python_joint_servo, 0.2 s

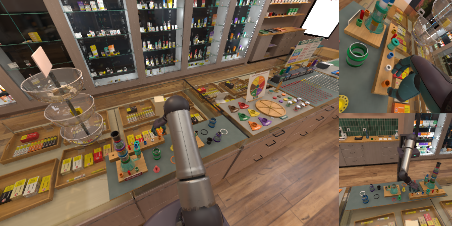R joints 13 65 -11 66 -126 -65 56, 629 -75 102, 0 0 -100, 26 97 0, 36, tips 15 21 124, 24 72 125, 6 73 125, -10 40 66, -22 39 59. Torso joints 932. Base. Camera 21 119 865, 68 -31 -67, -41 -91 0
arm.servo_j([0.221, 1.132, -0.195, 1.157, -2.199, -1.126, 0.978])
arm.gripper.move(0.036)
arm.move_thumb(0.015, 0.021, 0.124)
arm.move_index(0.024, 0.072, 0.125)
arm.move_middle(0.006, 0.073, 0.125)
arm.move_ring(-0.010, 0.040, 0.066)
arm.move_little(-0.022, 0.039, 0.059)
torso.move(0.932)
base.move(0.000, 0.000, 0.000)

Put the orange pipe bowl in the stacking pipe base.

arm.servo_j([0.221, 1.139, -0.195, 1.145, -2.202, -1.134, 0.980])
arm.move_ring(-0.010, 0.040, 0.065)
arm.move_little(-0.021, 0.040, 0.059)
